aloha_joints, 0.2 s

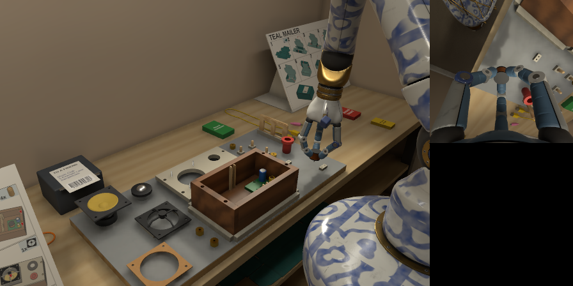R joints 15 37 -26 113 33 41 -65, 403 -224 87, 0 11 -99, 100 2 1, 20, tips 0 -17 146, 16 8 146, -17 10 146. Torso joints 593. Base. Camera -30 545 584, 64 -60 -49, -68 -73 0
[0.265, 0.654, -0.459, 1.972, 0.575, 0.722, -1.137, 0.14, 0.000, -0.017, 0.146, 0.016, 0.008, 0.146, -0.017, 0.010, 0.146, 0.593, 0.000, 0.000, 0.000]

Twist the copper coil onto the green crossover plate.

[0.239, 0.583, -0.405, 2.020, 0.476, 0.677, -1.314, 0.04, 0.000, -0.004, 0.140, -0.003, -0.001, 0.136, 0.004, -0.002, 0.134, 0.593, 0.000, 0.000, 0.000]
